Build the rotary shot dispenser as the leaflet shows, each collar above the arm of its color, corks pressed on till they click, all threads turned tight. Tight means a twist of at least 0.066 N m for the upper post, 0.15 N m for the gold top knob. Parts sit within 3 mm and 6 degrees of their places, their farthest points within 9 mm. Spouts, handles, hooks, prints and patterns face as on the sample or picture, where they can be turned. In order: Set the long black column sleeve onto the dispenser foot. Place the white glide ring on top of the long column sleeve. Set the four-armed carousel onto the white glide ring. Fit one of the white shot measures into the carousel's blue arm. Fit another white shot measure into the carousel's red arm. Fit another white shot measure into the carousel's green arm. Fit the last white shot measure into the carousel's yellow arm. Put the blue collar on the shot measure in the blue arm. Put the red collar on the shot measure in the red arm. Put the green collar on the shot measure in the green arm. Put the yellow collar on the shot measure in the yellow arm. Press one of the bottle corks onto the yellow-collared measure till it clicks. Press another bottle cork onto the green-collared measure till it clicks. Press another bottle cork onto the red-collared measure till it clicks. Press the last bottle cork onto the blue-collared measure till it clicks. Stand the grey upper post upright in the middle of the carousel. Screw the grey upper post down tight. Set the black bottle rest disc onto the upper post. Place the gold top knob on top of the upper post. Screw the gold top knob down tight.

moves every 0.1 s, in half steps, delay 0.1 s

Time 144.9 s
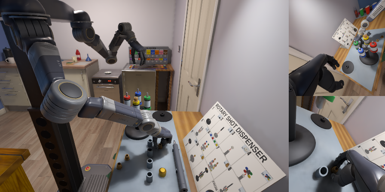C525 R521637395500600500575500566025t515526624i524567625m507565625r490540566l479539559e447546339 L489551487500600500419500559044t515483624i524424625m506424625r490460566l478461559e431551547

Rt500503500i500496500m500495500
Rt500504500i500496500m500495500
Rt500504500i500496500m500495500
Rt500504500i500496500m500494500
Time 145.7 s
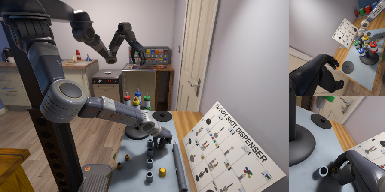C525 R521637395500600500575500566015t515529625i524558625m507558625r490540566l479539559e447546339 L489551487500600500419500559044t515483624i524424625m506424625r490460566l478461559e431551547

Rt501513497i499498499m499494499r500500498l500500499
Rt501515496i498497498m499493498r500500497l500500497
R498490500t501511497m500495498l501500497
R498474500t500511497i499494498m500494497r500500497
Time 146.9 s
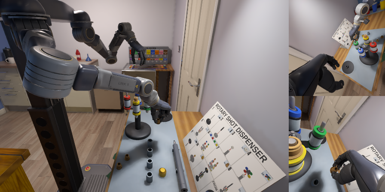C525 R517600403500600500576500565010t516532624i524558625m507556625r490541558l479540552e450524329 L489551487500600500419500559044t515483624i524424625m506424625r490460566l478461559e431551547

R473406550500502500500e516450503
R469410558e525448513
R468416564r499501499l500501499
R464424568500502502500t499513496i499494498m500494497
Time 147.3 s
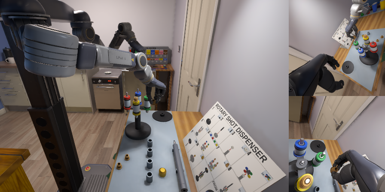C525 R512580414501600500577500564010t516532624i523558625m506556625r490542556l478541552e453513330 L489551487500600500419500559044t515483624i524424625m506424625r490460566l478461559e431551547

R463444562t500515495i499493497m500493496r499502499
R469468550500502500500t500516495
R478490533t499513496i499494498m500493497r500501500e519494521
R489508515t499510497i499495499m500494498e511500511
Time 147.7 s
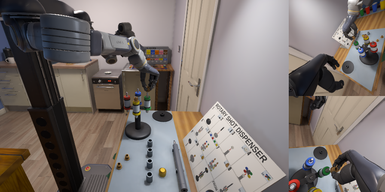C525 R505570427500600500578500563010t516532624i524558625m506556625r490543555l478542551e459508335 L489551488500600500419500559044t515483624i524424625m506424625r490460566l478461559e431551547

R496514502
hold
R498502498
hold
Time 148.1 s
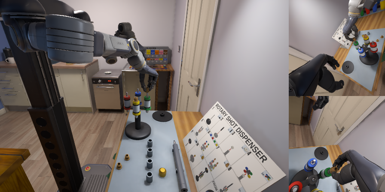C525 R504572428500600500578500563011t516532624i524559625m506556625r490543556l478542551e460508337 L489551487500600500419500559044t515483624i524424625m506424625r490460566l478461559e431551547

hold
R498504500502500496500
R500510500504500492500
R500514498
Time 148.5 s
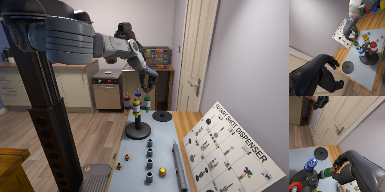C525 R504573428502600501578498563011t516532624i524559625m506556625r490543556l478542551e460509336 L489551487500600500419500559044t515483624i524424625m506424625r490460566l478461559e431551547

R498516498
R498512498
hold
hold
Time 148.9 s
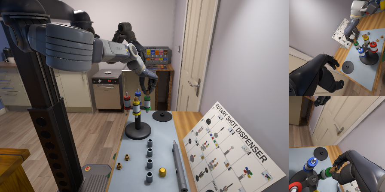C525 R505576428503600501578496563011t516532624i524559625m506556625r490543556l478542551e459512336 L489551487500600500419500559044t515483624i524424625m506424625r490460566l478461559e431551547

hold
R496506500
R498512500
R498516500
R498516498
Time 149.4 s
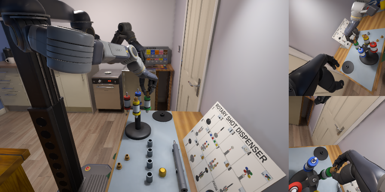C525 R505578428504600501578496563011t516532624i524559625m506556625r490543556l478542551e460513336 L489551487500600500419500559044t515483624i524424625m506424625r490460566l478461559e431551547

R496516498
R496516498
R496518498t499512497i499494498m499492496
R494524498t499513496i499493497
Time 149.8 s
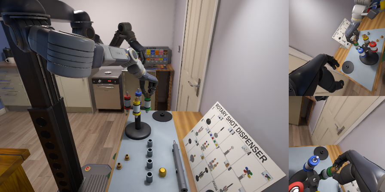C525 R505580428504600502578496563010t515532624i524559625m506556625r490543556l478542551e459516336 L489551487500600500419500559044t515483624i524424625m506424625r490460566l478461559e431551547

R494528498t500515495i499493497m499491495e502510504
R494532496t503517495m500493498
R494532496t503517495
R494528496
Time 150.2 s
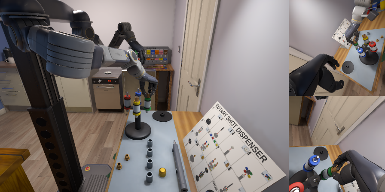C525 R505581428505600502578494563009t514532624i524557624m505556623r490543556l478542551e459516336 L489551487501600500419500558044t515483624i524424625m506424625r490460566l478461559e431551547

R494518496498498504500
R494508498
R494498498498498502500
R494490498
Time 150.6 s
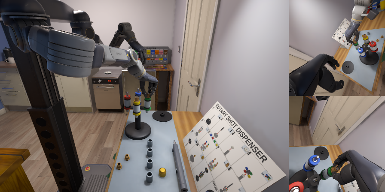C525 R505581428504600501577496564009t515532624i524557624m506556624r490543556l478542551e460516337 L489551487500600500419500559044t515483624i524424625m506424625r490460566l478461559e431551547

R494490500
Rt500510497i498495499m500495498
hold
Rt499510497
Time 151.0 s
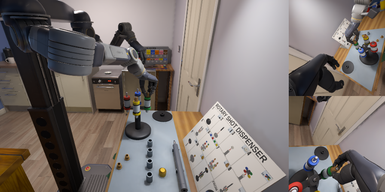C525 R505579428504600501577496564010t516533624i524559625m506556625r490543556l478542551e460515336 L489551487500600500419500559044t515483624i524424625m506424625r490460566l478461559e431551547

hold
Rt499508498i499496499m500496499
Rt500503499i500499499m500499499
R498498498t500499500i500501500m500501500
Rt500498500i500502500m500502500
Rt500497500i500503500m500504500
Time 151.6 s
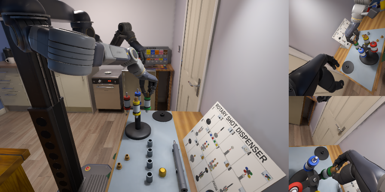C525 R505579428504600501577496564012t516531624i524559625m506556625r490543556l478542551e460514336 L489551487500600500419500559044t515483624i524424625m506424625r490460566l478461559e431551547

Rt500496500i500504500m500505500
Rt500490500i500511500m500513500r500498504l500498503
Rt499493500m500512501r500499503l500499503
Rr500498507l501498506
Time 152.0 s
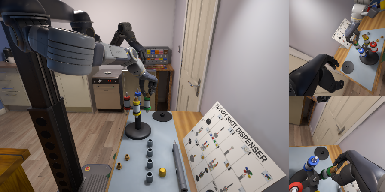C525 R505579428504600501577496564023t516526624i524565626m506563625r490543556l478542551e460514336 L489551487500600500419500559044t515483624i524424625m506424625r490460566l478461559e431551547

Rr500500504l501499503
Rr500499503l501498504
Rr500500502l501499503
R496496500r500500502
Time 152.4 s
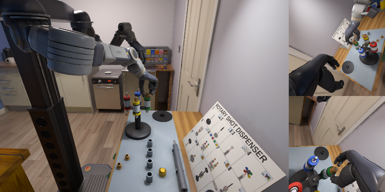C525 R505579428504600501577496564035t515521624i524572626m506572626r490541562l479539557e460514336 L489551487500600500419500559044t515483624i524424625m506424625r490460566l478461559e431551547

R496482500r500500502
R496468496r500500502l500500501e500470496
R495462480e489466487
R492464462500502502500r500499501e474472471
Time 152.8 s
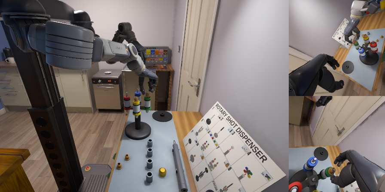C525 R504575428504600501577496564036t515521624i524572626m506572626r490541565l479539559e460511336 L489551487500600500419500559044t515483624i524424625m506424625r490460566l478461559e431551547

R485484441500504502500e458484460
R478510421500504502500e439496447
R469536414500504502500e427510444
R463554418500506502500e427520452
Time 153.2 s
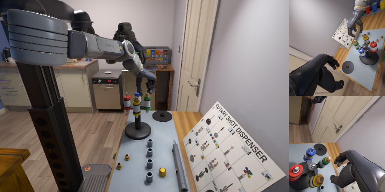C525 R501574413503600501578497562036t515521624i524572626m506572626r490540566l479539559e450507327 L489551487500600500419500559044t515483624i524424625m506424625r490460566l478461559e431551547

R462566424
R462574430498504502500
R462578436498504502500
R463580442
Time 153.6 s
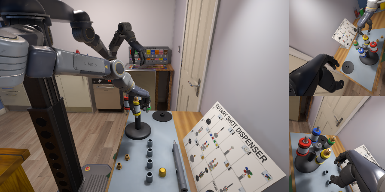C525 R493589397501600500581499559036t515521624i524572626m506572626r490540566l479539559e434514318 L489551487500600500419500559044t515483624i524424625m506424625r490460566l478461559e431551547

R463584444500504500500e443534487
R463586446e452534495
R465590450500502502500
R469592456498502502500
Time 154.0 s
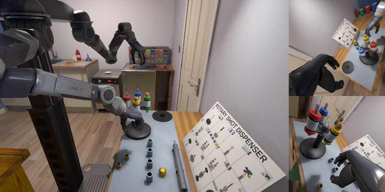C525 R485608385501600501582499557036t515521624i524572626m506572626r490540566l479539559e420521314 L489551487500600500419500559044t515483624i524424625m506424625r490460566l478461559e431551547

R474590463
R478582473500502500500
R485562485500502500500
R494540494
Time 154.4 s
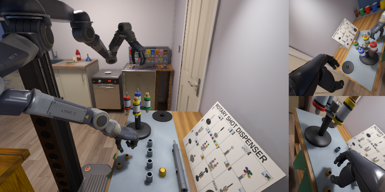C525 R480627377500600500583500556036t515521624i524572626m506572626r490540566l479539559e415530316 L489551487500600500419500559044t515483624i524424625m506424625r490460566l478461559e431551547

R498520498
hold
hold
hold
hold
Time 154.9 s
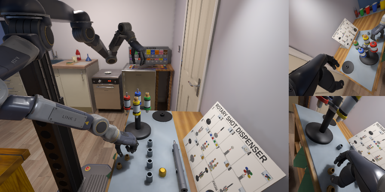C525 R480631377500600500583500556036t515521624i524572626m506572626r490540566l479539559e414534317 L489551487500600500419500559044t515483624i524424625m506424625r490460566l478461559e431551547

R498512500
R498526500
R496530502
R496526500
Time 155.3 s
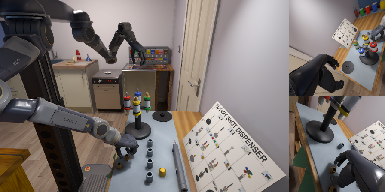C525 R480635377500600500583500556036t515521624i524572626m506572626r490540566l479539559e415536318 L489551487500600500419500559044t515483624i524424625m506424625r490460566l478461559e431551547

R498514500
hold
hold
Rt500504500i500495500m501495500
Rt500505500i500494500
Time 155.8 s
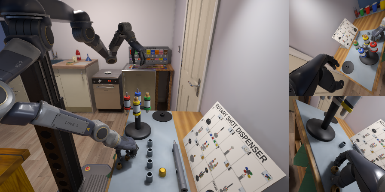C525 R480637377500600500583500556035t515521624i524572626m506572626r490540566l479539559e415538319 L489551487500600500419500559044t515483624i524424625m506424625r490460566l478461559e431551547

Rt500505500i500494500m500494500
Rt500504500i500494500m500494500
Rt500504500i500494500m500494500
Rt500504500i500494500m500494500
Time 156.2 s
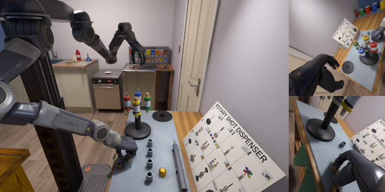C525 R480637377500600500583500556022t515527624i524564626m506564626r490540566l479539559e415538319 L489551487500600500419500559044t515483624i524424625m506424625r490460566l478461559e431551547

Rt500504500i500494500m500494500
Rt500504500i500494500m500494500
Rt499500500i500494500m500494500
Rt500503499i500497499m500498499
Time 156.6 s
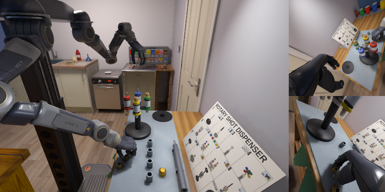C525 R480637377500600500583500556014t515529625i524558626m506558626r490540566l479539559e415538319 L489551487500600500419500559044t515483624i524424625m506424625r490460566l478461559e431551547

Rt501511497i499496498m500496497r500500499l500501499
Rt502519494i498495497m499494496r500500497l501500497
R498498500t502520494i498493497m499492496
R498482502i498492497m499491496r500500497l501501497
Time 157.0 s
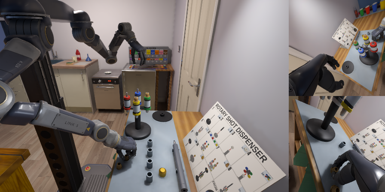C525 R480637377500600500583500556011t515531624i524557625m506558625r490540564l479539558e415538319 L489551487500600500419500559044t515483624i524424625m506424625r490460566l478461559e431551547

R496462504r500500497l501501497
R495436510i498491497
R491416519r500500497l500500498
R490404529
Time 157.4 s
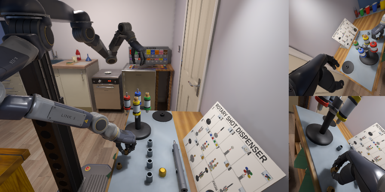C525 R480627378500600500583500556010t515532624i524557626m506558625r490540561l479540554e413534317 L489551487500600500419500559044t515483624i524424625m506424625r490460566l478461559e431551547

R486402539t501517495r500501497l500500498
R485404547
R485406553
R487410559r500501498l500501499e526488499
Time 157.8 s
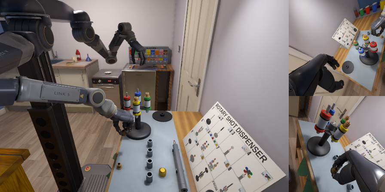C525 R477606387500600500583500556010t515532624i524557626m506558625r490541558l479540552e409528314 L489551487500600500419500559044t515483624i524424625m506424625r490460566l478461559e431551547

R490414563500498500500e542490502
R492418567
R492420571r499501499l500501499
R494426576
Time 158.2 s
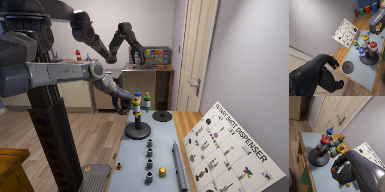C525 R475587401500600500583500557010t515532624i524557626m506558625r490541556l478541552e417527315 L489551487500600500419500558044t515483624i524424625m506424625r490460566l478461559e431551547

R497430582e610508538
R501440586500498500500e621500555
R505450586e618498567
R506470572e592500563
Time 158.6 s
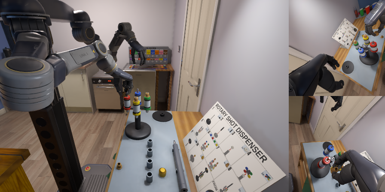C525 R475572419500600500582500557010t515532624i524556626m506558625r490542556l478542551e440528324 L489551487500600500419500558044t515483624i524424625m506424625r490460566l478461559e431551547

R505490552e561504551
R502506528e528508526
R498514508
R496512498
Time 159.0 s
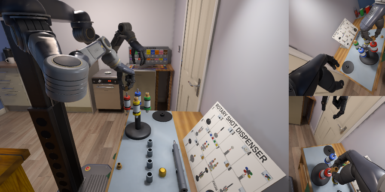C525 R477571429500600500582500557010t514532624i524556626m506558625r490542556l478542551e454529335 L489551488500600500419500559044t515483624i524424625m506424625r490460566l478461559e431551547

hold
hold
hold
R500502502500500496500
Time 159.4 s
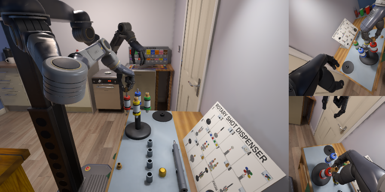C525 R476572429500600500582500557010t514532624i524556626m506558625r490542556l478542551e454530335 L489551487500600500419500559044t515483624i524424625m506424625r490460566l478461559e431551547

R500506504498500492500t503517495r500501500
R496510502
R496512500
R498512500500500498500
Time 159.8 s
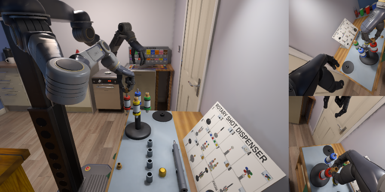C525 R477574429504600499582498557010t515532624i524557626m506558625r490543556l478542551e454531336 L489551487500600500419500559044t515483624i524424625m506424625r490460566l478461559e431551547

R498512500
R496508498
R498502498
hold
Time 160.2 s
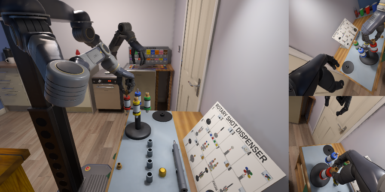C525 R477576429504600499582497557010t515532624i524557626m506558625r490543556l478542551e453533336 L489551487500600500419500559044t515483624i524424625m506424625r490460566l478461559e431551547

hold
R498506500
R498514500
R498516498
R498516498
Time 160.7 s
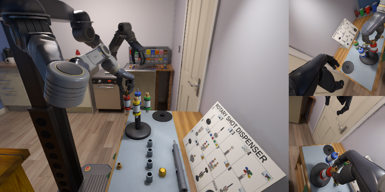C525 R477578429504600499582497557010t515532624i524557626m506558625r490543556l478542551e453534336 L489551487500600500419500559044t515483624i524424625m506424625r490460566l478461559e431551547

R496516500
R496516500
R498520498
R500526498e498504498
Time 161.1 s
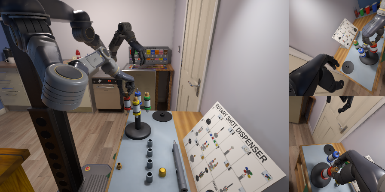C525 R477580429505600499582496557010t515531624i523556625m506557625r490543556l478542551e452535336 L489551487500600500419500559044t515483624i524424625m506424625r490460566l478461559e431551547

R500530498
R498534496
R498534496
R498530496
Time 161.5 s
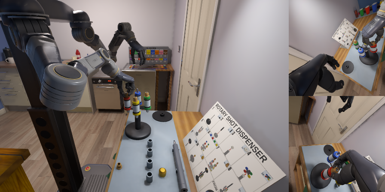C525 R477581430506600500582495557010t516530625i523554625m506555623r490543556l478542551e452535335 L489551487501600500419500558044t515483624i524424625m506424625r490460566l478461559e431551547

R498522496
R498512494
R498502496
R498494496
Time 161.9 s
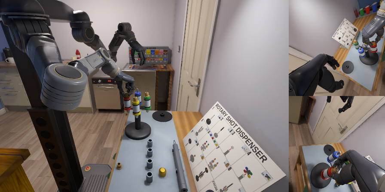C525 R477581430505600499582496557010t516530625i523554625m506555623r490543556l478542551e452535336 L489551487500600500419500558044t515483624i524424625m506424625r490460566l478461559e431551547

R496492496
hold
hold
hold
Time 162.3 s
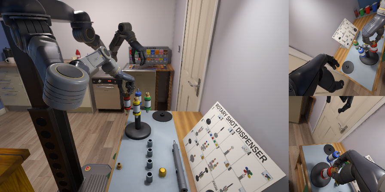C525 R477580429504600499582497557010t516531625i523555625m506556625r490543556l478542551e452535336 L489551487500600500419500559044t515483624i524424625m506424625r490460566l478461559e431551547

hold
Rt500513496i499494498m500494497
Rt500505499i500498499m500498499
Rt500499500i500501500m500501500
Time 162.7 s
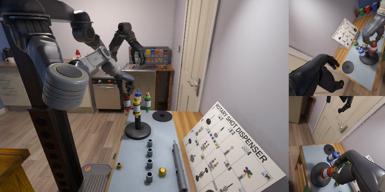C525 R477580429504600499582497557010t516531625i523555625m506556625r490543556l478542551e452535336 L489551487500600500419500559044t515483624i524424625m506424625r490460566l478461559e431551547

Rt500498500i500502500m500502500
Rt500497500i500503500m500503500
Rt500496500i500504500m500504500
Rt500490499i500514500m500514500r500498504l500499504
Rt499494499r500499504l500499503
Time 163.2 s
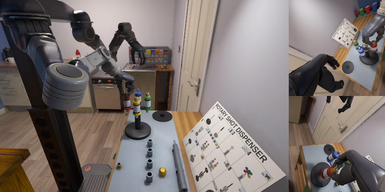C525 R476580429504600499582497557017t516527625i524559625m506560625r490543556l478542551e452535336 L489551487500600500419500559044t515483624i524424625m506424625r490460566l478461559e431551547

Ri500510500r500498507l501498506
Rm500503501l500499503
R498496500t500501500r500500504l500500503
R498484500r500500502l500500502
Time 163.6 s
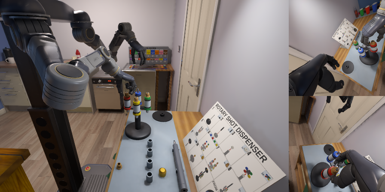C525 R477580429504600499582497557036t515521624i524571625m506572625r490541562l478540556e452535336 L489551487500600500419500559044t515483624i524424625m506424625r490460566l478461559e431551547

R496470496r500500502
R497462484e497476486
R498464470r500500502l501500501e484468471
R497480444500500502500e449472449
